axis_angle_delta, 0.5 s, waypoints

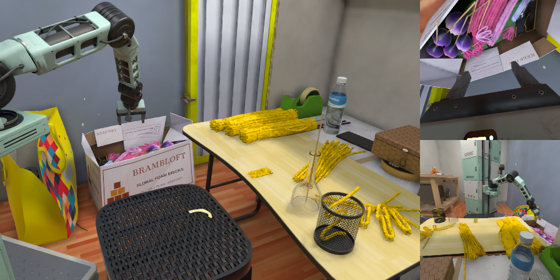R 878 -95 407, 44 31 -85, -58 81 -1, 90. Camera -287 -819 956, 86 26 -43, 30 -95 3

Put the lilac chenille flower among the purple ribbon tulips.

done
